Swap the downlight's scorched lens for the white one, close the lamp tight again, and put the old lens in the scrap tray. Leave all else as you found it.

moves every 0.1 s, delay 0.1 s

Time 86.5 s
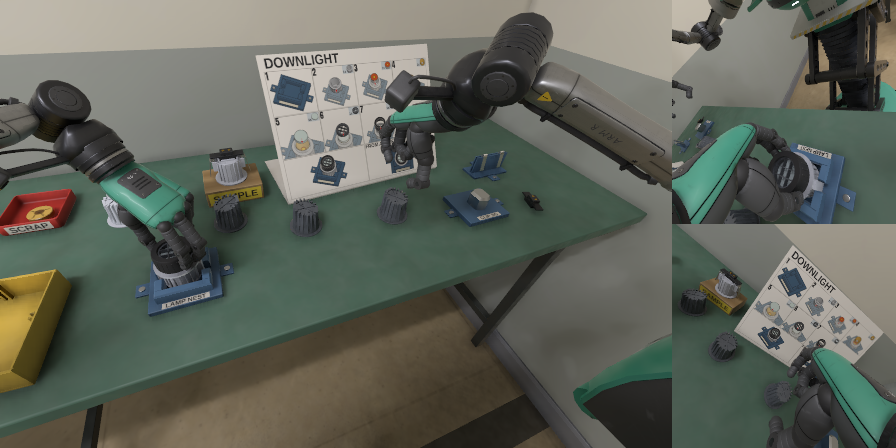C543 R528566350499600503463497593037t515511612i515582612m506544574r490540566l479539559e610546289 L441592326501600501410500544050t516486624i524422626m506421625r490458556l478458551e401534260

L499500501499526501500t500495500i500503500m500503500r500500499
Lt500501500i500499500m500499500r500501500
Lt500502500i500499500m500499500
Lt500502500i500499500m500499500
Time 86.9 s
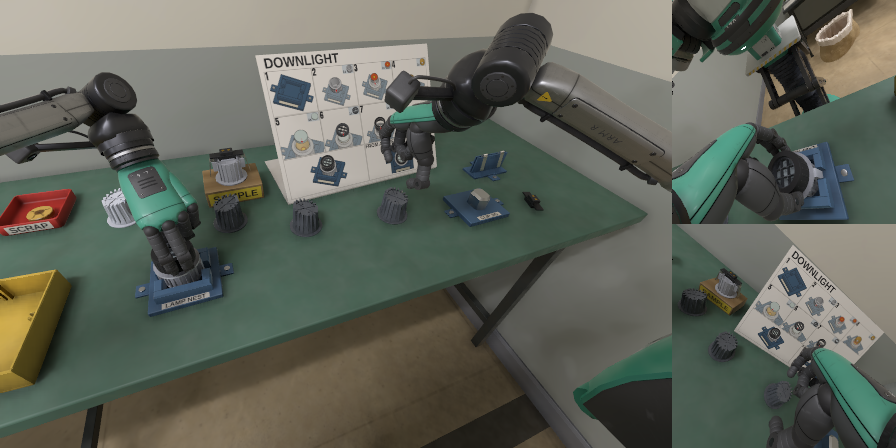C543 R528566350499600503463497593037t515511612i515582612m506544574r490540566l479539559e610546289 L441592326501600500435500576052t516487624i524421626m506419626r490458556l478458551e411535268

Lt500502500i500499500m500499500
L500500500500500500500t500506500i500494500m500494500r500501502l500501501
Lt499508500i499489500m500489500r500501504l501503503
L500500500l501502505
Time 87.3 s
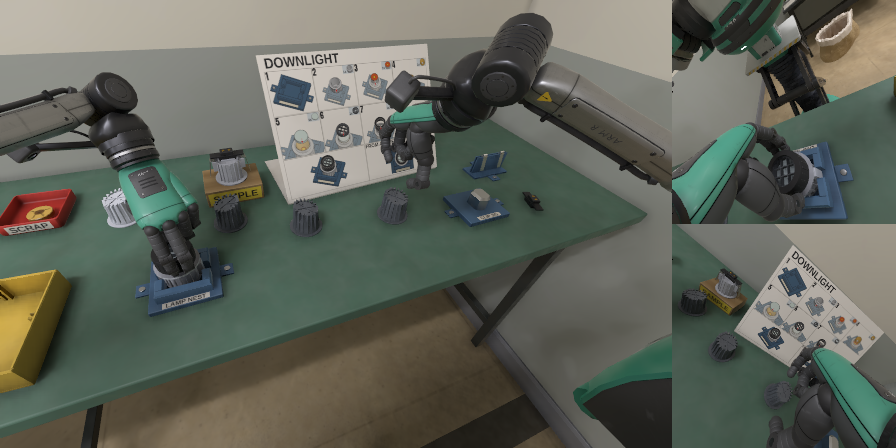C543 R528566350499600502463497593037t515511612i515582612m506544574r490540566l479539559e610546289 L441592326500600500435500576058t516490624i525417626m506416626r490459556l478459551e411535268

Lt499503500i499496500m500497500r500500506e501496501
L501499500500487500500i500501500m500502500r500500505
L501499500500469500500r500500504l500499503
L500499499499453500500l500500504e462499471
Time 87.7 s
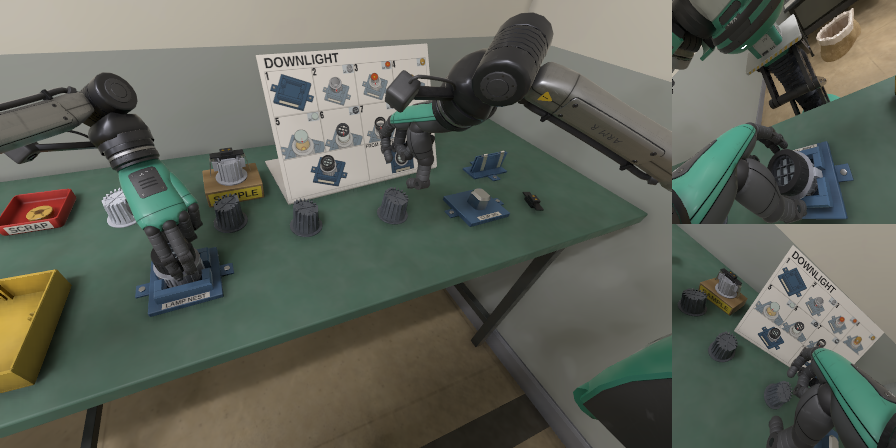C543 R528566350499600502463498593037t515511612i515582612m506544574r490540566l479539559e610546289 L441592326500600500431500572072t515496624i523409626m506409626r490460563l479461556e410534267

L499499499499445500500r500500502l500500502
L500498500500441499500l500500501e457493456
L501499499500440499500l500500501
L501499499500441499500
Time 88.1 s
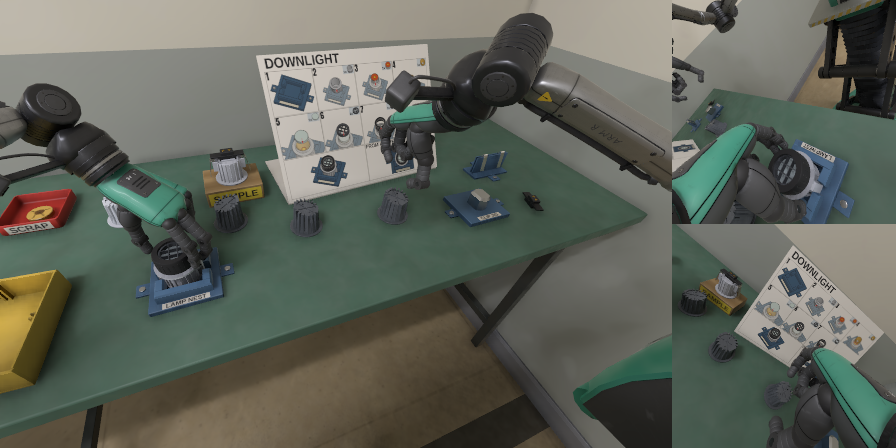C543 R528566350499600502463497593037t515511612i515582612m506544574r490540566l479539559e610546289 L441592327499600500400499509071t515496624i524410626m506410626r490460565l478461559e395533254

L501499500500444500500e478479463
L501499500501449500500l501500500e489468475
L501499500501455500500
L501499500501460499500
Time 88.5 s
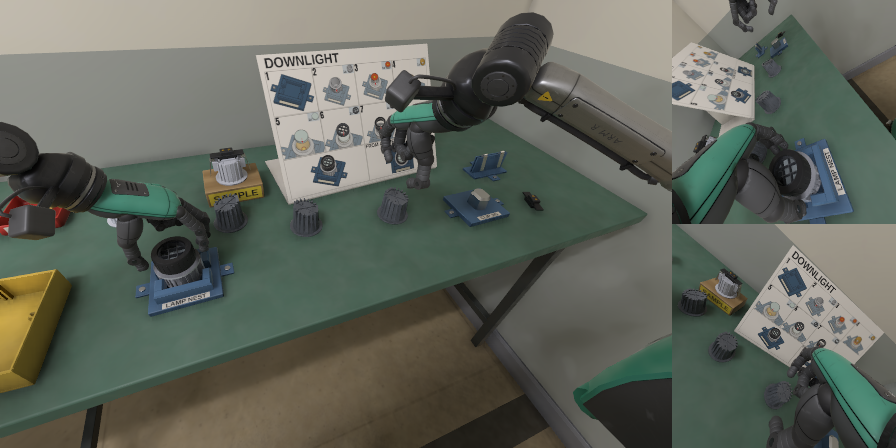C543 R528566350499600502463497593037t515511612i515582612m506544574r490540566l479539559e610546289 L441592327499600499423499437071t515496624i524410626m506410626r490460566l478461560e386525240

L501500500500462499500e502481496
Re500501500 L501500500500463500500e501497500
Re500502500 L500500500500462500500e499512503
L499499501500459500500e501517509
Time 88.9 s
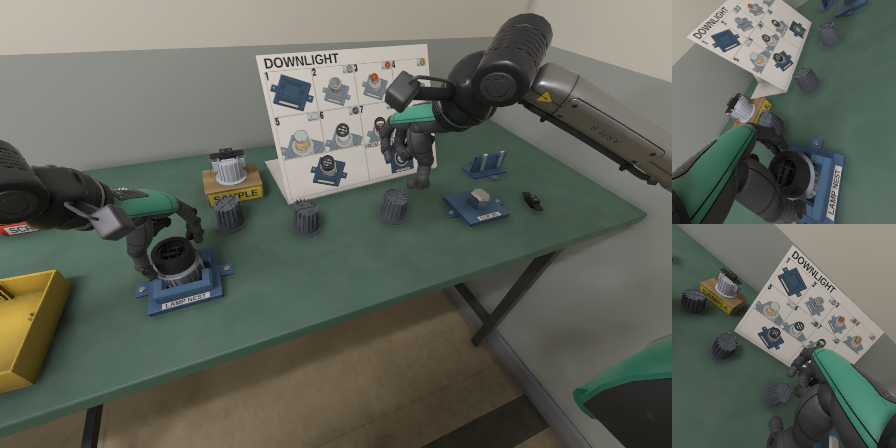C543 R528566350499600502463497593037t515511612i515582612m506544574r490540566l479539559e610546289 L442592326500600499466499406071t515496624i524410626m506410626r490460566l479461560e386518238

L499500501500452500500
L500500501500446500500
L501499501500442501500
L500499501500441501500e533498542
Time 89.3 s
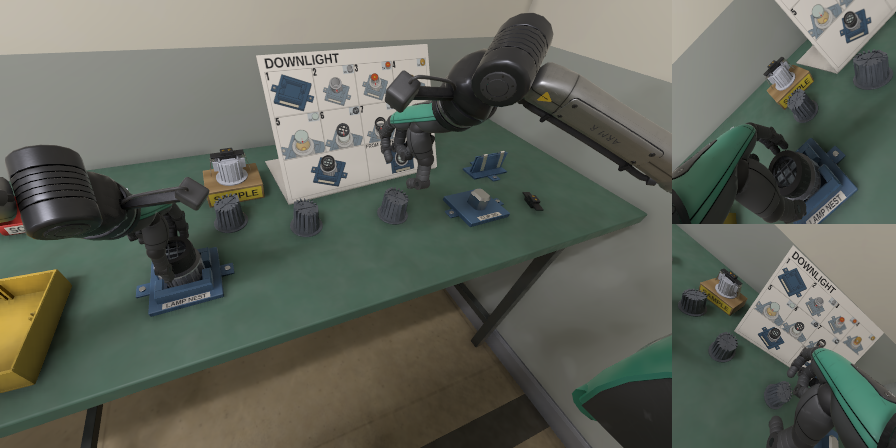C543 R528566350499600503463497593037t515511612i515582612m506544574r490540566l479539559e610546289 L442592326501600499529499404071t515496624i524410626m506410626r490460566l479461560e389522244

L500500500499440501500e537497541
L500500500499440501500e541498539
L501499499499440500500
L501500499499442500500e540499529
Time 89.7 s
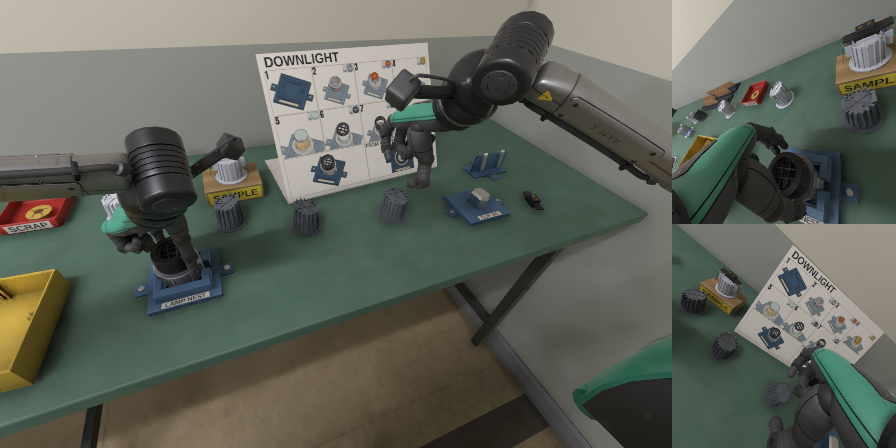C543 R528566350499600503463497593037t515511612i515582612m506544574r490540566l479539559e610546289 L441591327501600500590499456071t515496624i524410626m506410626r490460566l479461560e402521260

L501500499499446500500e539494524
L501498500499455501500t500497500i500502500m500503500
L501499499499473500500t500495500i500503500m500505500e517503510
L500500499499489500500
